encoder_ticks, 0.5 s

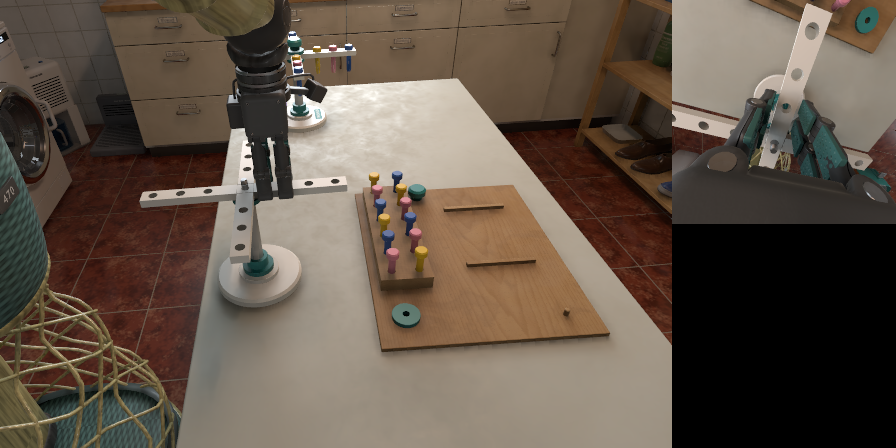R joints 135 24 53 120 -58 -61 73, 583 -3 195, 0 0 -100, 1 -100 0, 33. Torso joints 589. Base. Camera 624 -602 573, 6 78 -62, 99 -10 -2
3579,2320,2655,3409,1386,1358,2884,33,589,0,0,2048

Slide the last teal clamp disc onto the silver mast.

3594,2325,2662,3403,1404,1343,2871,36,589,0,0,2048
